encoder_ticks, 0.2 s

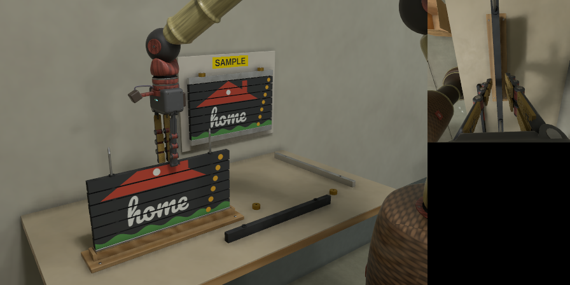R joints -13 28 18 78 0 56 123, 679 155 227, 0 0 -100, 94 -33 0, 33. Torso joints 209. Base. Camera 20 820 538, 59 -76 -29, -80 -61 -2
1896,2361,2258,2934,2049,2682,3443,33,209,0,0,2048

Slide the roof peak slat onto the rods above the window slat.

1898,2334,2252,2947,2049,2702,3441,33,209,0,0,2048
